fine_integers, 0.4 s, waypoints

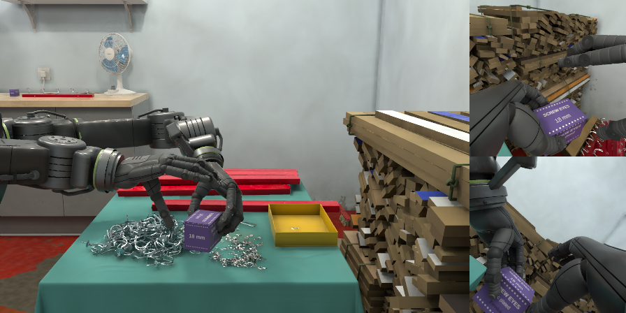R 575 243 893, 50 47 -73, 53 50 68, 81, tips 13 -10 103, 18 89 104, 3 90 105, -11 90 102, -24 88 86. L 569 281 846, 24 -67 -71, -94 -33 -1, 37, tips 13 -13 104, 18 -63 105, 3 -61 105, -11 -60 102, -23 -57 92. Camera 1090 -184 1103, -69 70 -21, 71 70 0
57526,24284,89266,10597,24602,9708,8060,1254,-1045,10326,1773,8906,10425,333,8966,10526,-1053,8998,10215,-2365,8789,8573,56874,28143,84590,20808,-14838,8706,3691,1304,-1272,10439,1763,-6303,10523,326,-6144,10549,-1050,-5985,10182,-2329,-5692,9161

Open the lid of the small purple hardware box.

58516,26372,88980,10600,24598,9709,8060,1252,-1034,10329,1776,8898,10428,330,8961,10529,-1056,8989,10218,-2367,8783,8577,56884,28145,84592,20810,-14840,8705,2200,1321,-2850,10158,1750,-5395,10349,341,-5556,10414,-1036,-5869,10219,-2316,-5740,9158
